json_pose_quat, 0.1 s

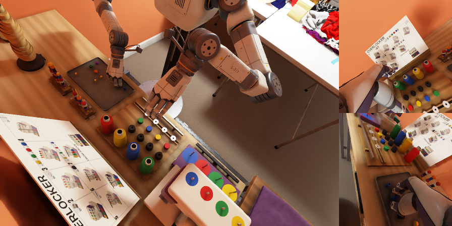R 406 -36 779, 0 0 -100, 77 64 0, 6, tips 15 37 124, 24 59 125, 6 56 125, -10 40 63, -21 39 57. L 500 290 1074, 0 0 -100, -100 0 0, 96, tips 15 12 123, 21 -106 124, 4 -106 125, -13 -107 122, -28 -104 102. Base. Camera 790 448 1550, -50 -19 -85, -65 73 22
{"right": {"position": [0.406, -0.036, 0.779], "rotation": [0.001, -0.426, -0.905, -0.001], "gripper": 0.006, "thumb": [0.015, 0.037, 0.124], "index": [0.024, 0.059, 0.125], "middle": [0.006, 0.056, 0.125], "ring": [-0.010, 0.040, 0.063], "little": [-0.021, 0.039, 0.057]}, "left": {"position": [0.500, 0.290, 1.074], "rotation": [0.000, 0.707, -0.707, 0.000], "gripper": 0.096, "thumb": [0.015, 0.012, 0.123], "index": [0.021, -0.106, 0.124], "middle": [0.004, -0.106, 0.125], "ring": [-0.013, -0.107, 0.122], "little": [-0.028, -0.104, 0.102]}, "base": [0.000, 0.000, 0.000]}

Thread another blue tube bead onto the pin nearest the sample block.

{"right": {"position": [0.406, -0.036, 0.782], "gripper": 0.000, "thumb": [0.015, 0.040, 0.123], "index": [0.023, 0.056, 0.124], "middle": [0.006, 0.054, 0.124], "ring": [-0.010, 0.041, 0.061], "little": [-0.021, 0.040, 0.055]}}
